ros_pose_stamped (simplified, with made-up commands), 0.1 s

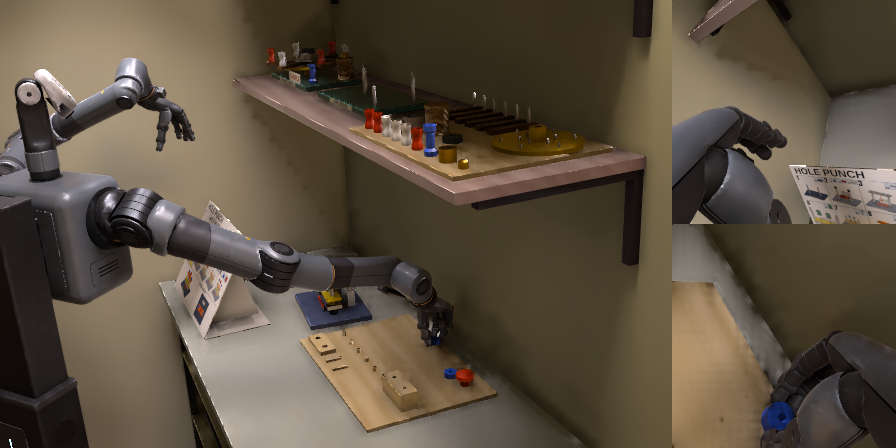R 588 -634 845, -1 1 -100, 99 -17 -1, 24, tips 17 26 124, 25 65 125, 6 67 125, -13 40 67. L 555 87 1313, 0 0 -100, -100 0 0, 96, tips 17 13 122, 29 -106 123, 6 -107 125, -18 -107 121. Base. Camera -1045 -1360 1779, 81 49 -33, 49 -87 -7
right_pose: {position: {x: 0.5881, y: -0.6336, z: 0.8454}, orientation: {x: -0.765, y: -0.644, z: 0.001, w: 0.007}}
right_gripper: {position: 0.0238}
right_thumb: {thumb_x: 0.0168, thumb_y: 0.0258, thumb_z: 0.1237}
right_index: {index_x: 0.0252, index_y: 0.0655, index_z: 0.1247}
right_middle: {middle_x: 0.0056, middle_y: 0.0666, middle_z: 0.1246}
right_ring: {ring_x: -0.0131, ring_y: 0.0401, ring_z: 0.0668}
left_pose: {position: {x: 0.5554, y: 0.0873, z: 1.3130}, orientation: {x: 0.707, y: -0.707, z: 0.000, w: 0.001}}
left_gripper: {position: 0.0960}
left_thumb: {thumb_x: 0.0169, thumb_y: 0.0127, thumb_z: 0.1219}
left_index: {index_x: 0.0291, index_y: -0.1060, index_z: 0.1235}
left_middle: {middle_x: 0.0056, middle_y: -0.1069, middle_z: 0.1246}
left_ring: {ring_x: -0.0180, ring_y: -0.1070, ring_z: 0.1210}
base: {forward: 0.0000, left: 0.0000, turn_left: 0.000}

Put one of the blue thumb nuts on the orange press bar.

right_pose: {position: {x: 0.5883, y: -0.6337, z: 0.8442}, orientation: {x: -0.765, y: -0.644, z: 0.001, w: 0.006}}
right_gripper: {position: 0.0070}
right_thumb: {thumb_x: 0.0178, thumb_y: 0.0388, thumb_z: 0.1207}
right_index: {index_x: 0.0252, index_y: 0.0625, index_z: 0.1237}
right_middle: {middle_x: 0.0056, middle_y: 0.0616, middle_z: 0.1226}
right_ring: {ring_x: -0.0131, ring_y: 0.0401, ring_z: 0.0639}
left_pose: {position: {x: 0.5557, y: 0.0870, z: 1.3129}, orientation: {x: 0.707, y: -0.707, z: 0.000, w: 0.001}}
